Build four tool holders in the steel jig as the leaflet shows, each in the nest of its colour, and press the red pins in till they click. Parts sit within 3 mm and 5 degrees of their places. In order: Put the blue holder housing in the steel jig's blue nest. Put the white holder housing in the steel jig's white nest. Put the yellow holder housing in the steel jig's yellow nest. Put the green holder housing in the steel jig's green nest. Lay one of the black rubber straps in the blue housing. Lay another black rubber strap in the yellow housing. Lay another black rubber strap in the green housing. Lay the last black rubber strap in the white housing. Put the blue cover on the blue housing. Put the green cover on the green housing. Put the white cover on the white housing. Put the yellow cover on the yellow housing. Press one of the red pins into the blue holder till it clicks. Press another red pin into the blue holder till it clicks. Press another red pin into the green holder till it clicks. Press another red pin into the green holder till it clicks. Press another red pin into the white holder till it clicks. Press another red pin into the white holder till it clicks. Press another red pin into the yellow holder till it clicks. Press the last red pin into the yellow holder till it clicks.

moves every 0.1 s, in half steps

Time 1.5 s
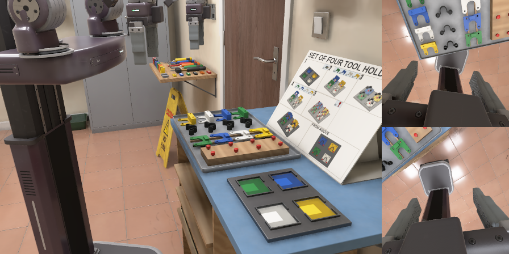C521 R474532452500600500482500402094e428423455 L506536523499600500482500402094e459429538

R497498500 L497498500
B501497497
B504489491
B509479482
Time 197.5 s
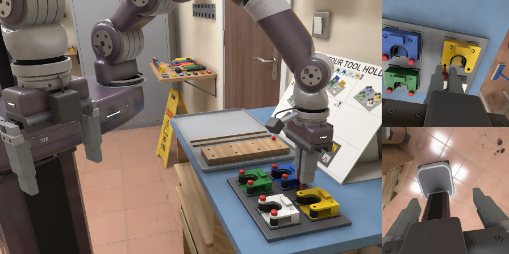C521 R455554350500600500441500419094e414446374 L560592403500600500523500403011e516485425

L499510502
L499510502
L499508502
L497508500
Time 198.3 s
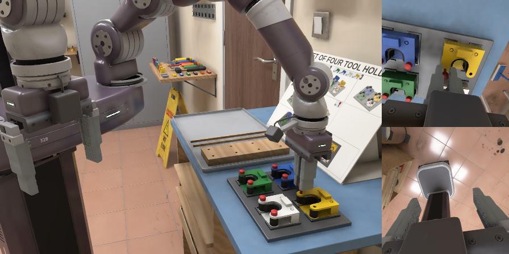C521 R455554350500600500441500419094e414446374 L559597403500600500523500403011e517489425

L497514500
L497514500
L497514500
L497516500
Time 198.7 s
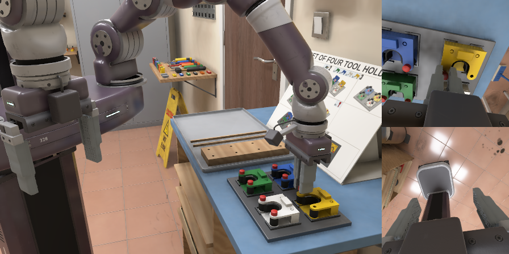C521 R455554351500600500441500419094e414446374 L559599403500600500523500403011e517490424

L497518500
L497518500500500500500
hold
hold
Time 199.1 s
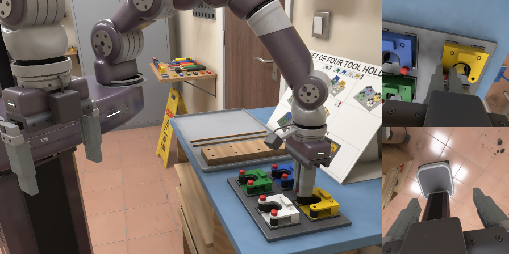C521 R455554350500600500441500419094e414446374 L559601403500600500523500403011e518491424

hold
L499502502
L499498502500500500513
hold
hold
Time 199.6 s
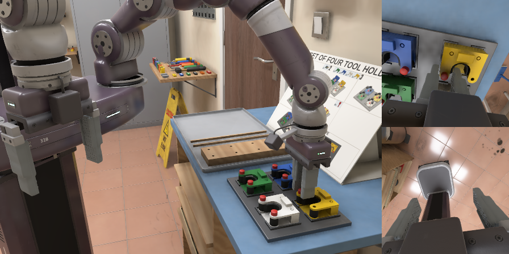C521 R455554350500600500441500419094e414446374 L560601403500600501523501403024e518491424

L497498500
L497494500
L498478503
L499460512
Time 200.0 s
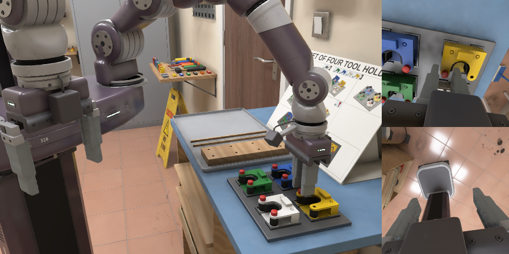C521 R455554350500600500441500419094e413446374 L560598403500600500523500403024e517490424

L500456542
L502462576
L503476601
L506486611
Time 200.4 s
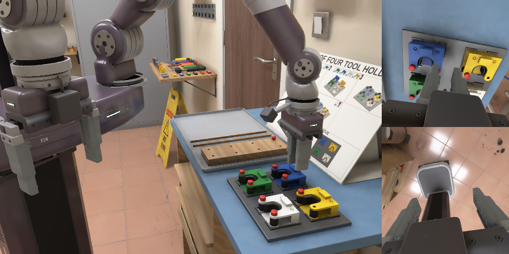C521 R455554350500600500441500419094e414446374 L560591420500600500523500403024e516482433

L506494615
L504498614
L504498614
L504498614
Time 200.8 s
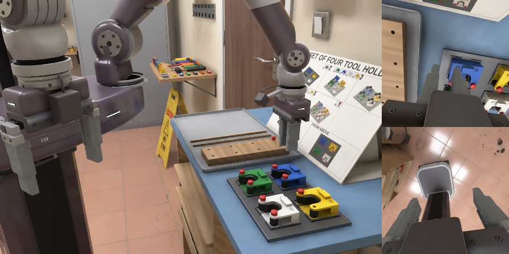C521 R455554350500600500441500419094e414446374 L561591443500600499523499403024e518478447

L504500614
L504500614
L506502615
L505506610
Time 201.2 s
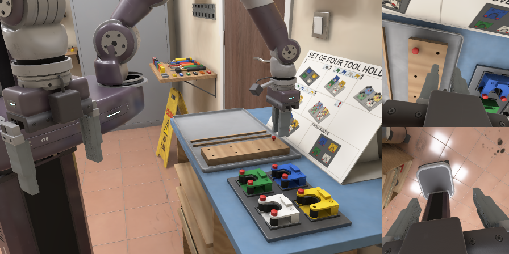C521 R455554351500600500441500419094e414446374 L562591467500600499523499403024e519479461

L504512594
L503518574
L500524544
L498524520
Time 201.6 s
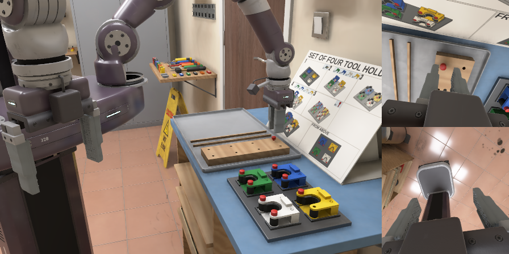C521 R455554351500600500441500419094e414446374 L562596480500600499523499403024e520483471

L498516506
hold
hold
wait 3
L497496498
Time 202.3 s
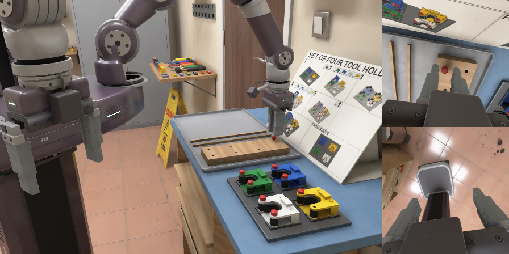C521 R455554351500600500441500419094e414446374 L562597481500600500523500403024e521484471

hold
hold
hold
L497506500
L496514502501498498500
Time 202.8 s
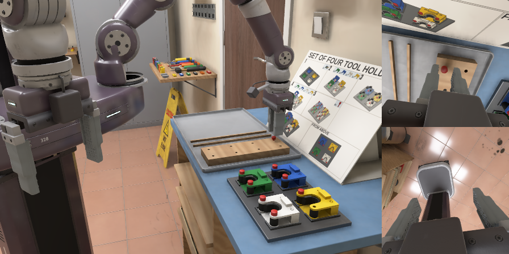C521 R455554351500600500441500419094e414446374 L562598481500600500523500403024e521485471

L497516500
L497514500
L497512500
L497508500
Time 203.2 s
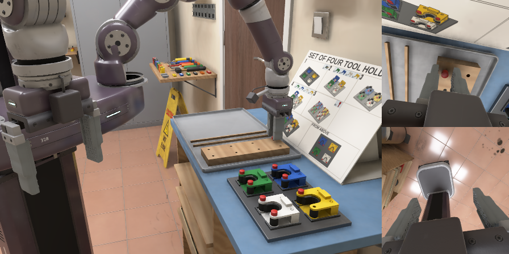C521 R455554351500600500441500419094e414446374 L562602481500600500524500403024e522487471

hold
hold
L497498498498500499476
hold
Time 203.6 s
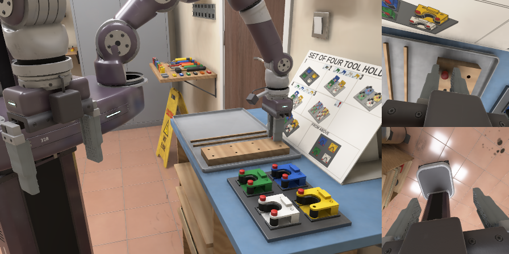C521 R455554351500600500441500419094e414446374 L562602481501600500524500403012e522488472

hold
hold
L497494500
L497478500
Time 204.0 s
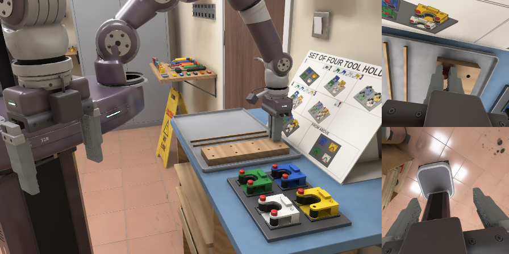C521 R455554351500600500441500419094e414446374 L562602481501600500524500403011e522487472

L497456498
L496434485
L496424468
L497438436
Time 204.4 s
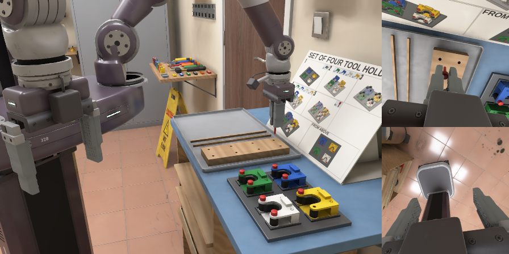C521 R455554351500600500441500419094e414446374 L562588476501600500524500403011e518479469

L496462406
L497480392500500503500
L496490389
L495496388
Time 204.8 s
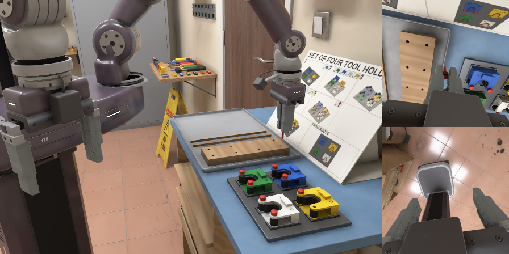C521 R455554350500600500441500419094e414446374 L562585454500600501524501403011e516475456

L495498388497502500500
L495498388
L495498388497500500500
L495500388
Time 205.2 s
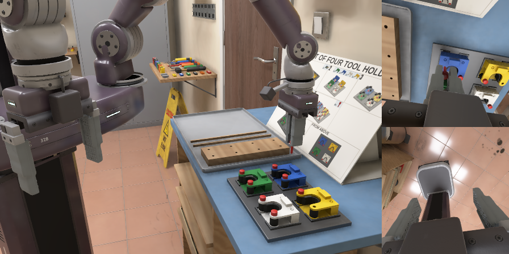C521 R455554351500600500441500419094e414446374 L562585433500600501524501403011e516476443

L496500389
L496500386
L498500387
L495502390
